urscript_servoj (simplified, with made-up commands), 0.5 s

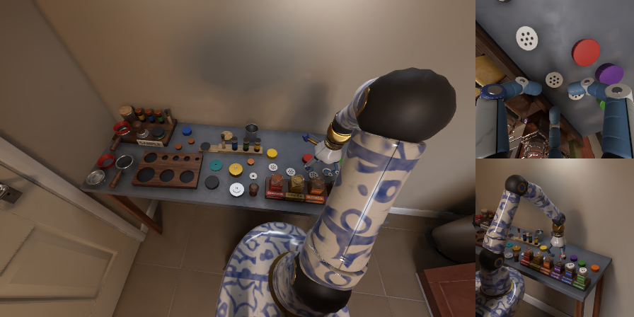R joints 7 25 -10 115 7 40 43, 456 -108 881, 0 0 -100, 43 -90 0, 44, tips 0 -30 133, 26 15 133, -26 15 133. Torso joints 504. Base. Camera 12 159 1519, 58 7 -81, 11 -99 0
servoj([0.1171, 0.4325, -0.1778, 2.0122, 0.1175, 0.7016, 0.7552])
rq_move(175)
set_thumb([0.000, -0.030, 0.133])
set_index([0.026, 0.015, 0.133])
set_middle([-0.026, 0.015, 0.133])
set_torso([0.504])
set_base([0.000, 0.000, 0.0000])

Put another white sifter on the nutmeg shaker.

servoj([0.1254, 0.4645, -0.1696, 2.0207, 0.1292, 0.6594, 0.7428])
rq_move(176)
